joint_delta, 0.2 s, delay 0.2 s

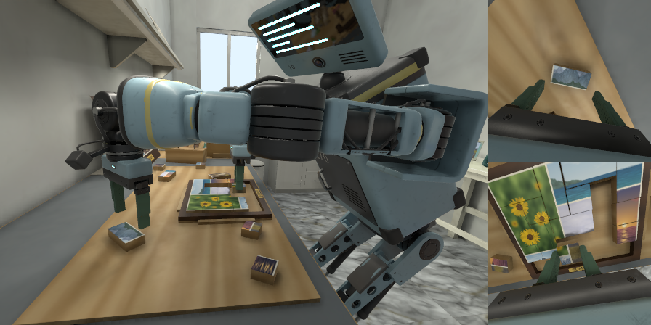R joints 132 9 -96 105 -81 83 -85, 408 30 67, 0 0 -100, -1 -100 0, 38. L joints 126 24 -94 61 94 -90 81, 654 200 63, 0 0 -100, 70 -72 -1, 92. Torso joints 338. Base. Camera 488 651 291, -15 -96 -25, -99 14 4

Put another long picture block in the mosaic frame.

R491498492497490494501492 L481495499471490514476500
